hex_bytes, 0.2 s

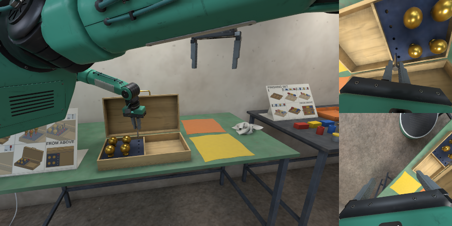R 131 17 527, 0 100 0, -87 0 50, 110. L -183 347 858, 4 98 21, -97 -1 25, 16. Base. Camera 494, -1 30 95, 100 2 0

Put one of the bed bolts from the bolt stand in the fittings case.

80080080080080080000081D80A89E800800800E93800800800
